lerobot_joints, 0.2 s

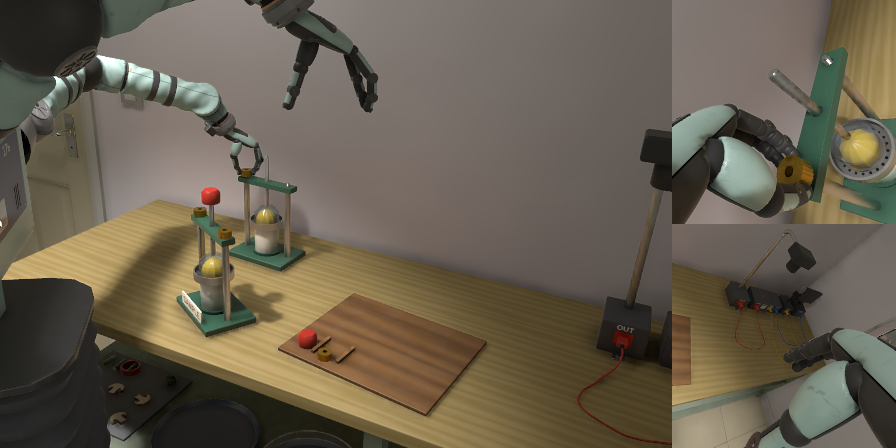R joints 128 56 -92 86 -109 93 -150, 509 -108 558, 0 0 -100, 100 0 0, 81, tips 13 -10 103, 18 89 104, 3 90 105. L joints 38 97 -59 73 124 -40 -2, 439 638 225, -1 0 -100, -99 -15 1, 21, tips 13 -23 104, 20 -56 105, 5 -57 105. Torso joints 388. Base. Camera 368 -883 723, 18 90 -39, 98 -18 4
{"right_j1.pos": 128.3, "right_j2.pos": 55.7, "right_j3.pos": -92.0, "right_j4.pos": 86.1, "right_j5.pos": -109.0, "right_j6.pos": 92.5, "right_j7.pos": -150.4, "right_grip.pos": 100, "right_thumb_x.pos": 12.6, "right_thumb_y.pos": -10.3, "right_thumb_z.pos": 103.3, "right_index_x.pos": 17.8, "right_index_y.pos": 89.0, "right_index_z.pos": 104.3, "right_middle_x.pos": 3.4, "right_middle_y.pos": 89.6, "right_middle_z.pos": 105.3, "left_j1.pos": 37.6, "left_j2.pos": 97.3, "left_j3.pos": -58.8, "left_j4.pos": 72.7, "left_j5.pos": 124.2, "left_j6.pos": -40.4, "left_j7.pos": -1.5, "left_grip.pos": 26, "left_thumb_x.pos": 12.8, "left_thumb_y.pos": -23.0, "left_thumb_z.pos": 104.2, "left_index_x.pos": 20.2, "left_index_y.pos": -55.8, "left_index_z.pos": 105.4, "left_middle_x.pos": 5.5, "left_middle_y.pos": -57.0, "left_middle_z.pos": 105.0, "t1.pos": 388.3, "forward.pos": 0.0, "left.pos": 0.0, "turn_left.pos": 0.0}

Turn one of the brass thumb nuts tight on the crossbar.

{"right_j1.pos": 128.3, "right_j2.pos": 55.6, "right_j3.pos": -92.0, "right_j4.pos": 86.1, "right_j5.pos": -109.0, "right_j6.pos": 92.6, "right_j7.pos": -150.4, "right_grip.pos": 100, "right_thumb_x.pos": 12.6, "right_thumb_y.pos": -10.3, "right_thumb_z.pos": 103.3, "right_index_x.pos": 17.8, "right_index_y.pos": 89.0, "right_index_z.pos": 104.3, "right_middle_x.pos": 3.4, "right_middle_y.pos": 89.6, "right_middle_z.pos": 105.3, "left_j1.pos": 34.2, "left_j2.pos": 92.4, "left_j3.pos": -50.9, "left_j4.pos": 61.8, "left_j5.pos": 143.6, "left_j6.pos": -53.4, "left_j7.pos": -30.1, "left_grip.pos": 8, "left_thumb_x.pos": 13.1, "left_thumb_y.pos": -33.1, "left_thumb_z.pos": 101.6, "left_index_x.pos": 19.0, "left_index_y.pos": -49.3, "left_index_z.pos": 103.6, "left_middle_x.pos": 5.4, "left_middle_y.pos": -52.0, "left_middle_z.pos": 103.6, "t1.pos": 388.3, "forward.pos": 0.0, "left.pos": 0.0, "turn_left.pos": 0.0}
